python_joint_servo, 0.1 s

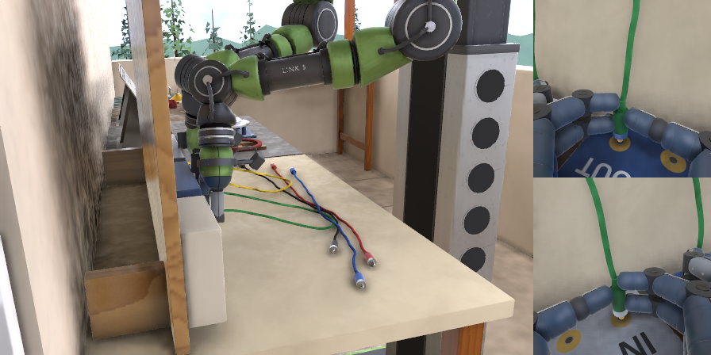R joints -32 3 78 -16 -89 -55, 428 6 66, 5 38 -92, 2 92 38, 5, tips 0 -16 126, 12 5 129, -12 8 129. L joints -19 -3 85 -19 -84 -70, 427 92 63, 5 -36 -93, 6 93 -36, 4, tips 0 10 126, 12 -10 130, -12 -12 131. Torso joints 837. Base. Camera 550 942 395, -25 -92 -30, -96 27 -3
right.servo_j([-0.552, 0.060, 1.366, -0.277, -1.562, -0.956])
right.gripper.move(0.005)
right.move_thumb(0.000, -0.016, 0.126)
right.move_index(0.012, 0.005, 0.129)
right.move_middle(-0.012, 0.008, 0.129)
left.servo_j([-0.332, -0.059, 1.489, -0.337, -1.471, -1.227])
left.gripper.move(0.004)
left.move_thumb(0.000, 0.010, 0.126)
left.move_index(0.012, -0.010, 0.130)
left.move_middle(-0.012, -0.012, 0.131)
torso.move(0.837)
base.move(0.000, 0.000, 0.000)

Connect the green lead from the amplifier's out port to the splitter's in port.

right.servo_j([-0.541, 0.079, 1.344, -0.278, -1.557, -0.965])
right.gripper.move(0.000)
right.move_thumb(0.000, -0.003, 0.119)
right.move_index(0.012, -0.007, 0.122)
right.move_middle(-0.012, -0.003, 0.122)
left.servo_j([-0.325, -0.039, 1.468, -0.338, -1.468, -1.233])
left.gripper.move(0.000)
left.move_thumb(0.000, -0.002, 0.117)
left.move_index(0.012, 0.002, 0.123)
left.move_middle(-0.012, 0.000, 0.124)
